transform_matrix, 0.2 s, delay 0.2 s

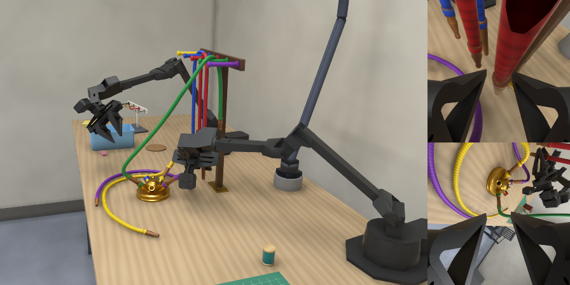R 530 -295 161, -15 80 -58, -55 42 72, 35. L 293 -88 83, -58 -48 -65, -67 74 6, 35. Camera 893 1010 570, -48 -83 -30, -87 49 4
right matrix: -0.825 -0.545 -0.147 0.530 -0.422 0.423 0.802 -0.295 -0.375 0.724 -0.579 0.161; gripper: 0.035
left matrix: -0.451 -0.675 -0.585 0.293 -0.475 0.736 -0.483 -0.088 0.756 0.060 -0.652 0.083; gripper: 0.035

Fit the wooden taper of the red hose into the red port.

right matrix: -0.826 -0.544 -0.147 0.530 -0.421 0.423 0.802 -0.295 -0.374 0.725 -0.578 0.161
left matrix: -0.453 -0.675 -0.582 0.293 -0.471 0.736 -0.487 -0.089 0.757 0.053 -0.651 0.083; gripper: 0.005
